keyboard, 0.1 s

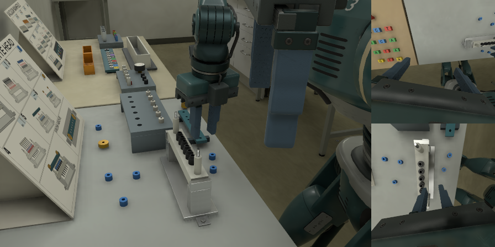R 36 322 604, -5 100 8, 87 0 50, 28. L 73 117 277, 0 100 0, 7 0 100, 110. Base. Camera 458, 0 46 89, 100 0 0

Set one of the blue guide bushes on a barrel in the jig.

R> d5 f10 w11 i1 q3 j1
